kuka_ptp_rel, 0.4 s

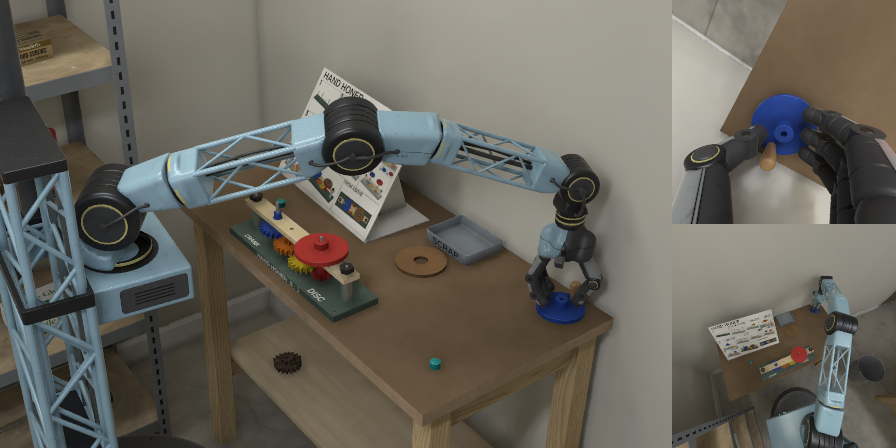R joints 30 66 14 45 -14 68 -148, 897 -393 45, 2 -2 -100, -62 78 -3, 44, tips 0 -35 176, 30 32 178, 0 33 178, -30 33 178. Torso joints 494. Base. Camera -333 -1745 1321, 39 76 -53, 89 -46 0

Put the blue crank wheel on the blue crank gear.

PTP_REL {A1 -0.02, A2 0.22, A3 -0.02, A4 -0.06, A5 -0.03, A6 -0.16, A7 0.01}
GRIP(39.7)
SET_thumb({thumb_x 0.0, thumb_y 3.9, thumb_z -0.1})
SET_index({index_x 0.0, index_y -2.8, index_z -0.1})
SET_middle({middle_x 0.0, middle_y -4.6, middle_z -0.1})
SET_ring({ring_x 0.0, ring_y -2.9, ring_z 0.3})
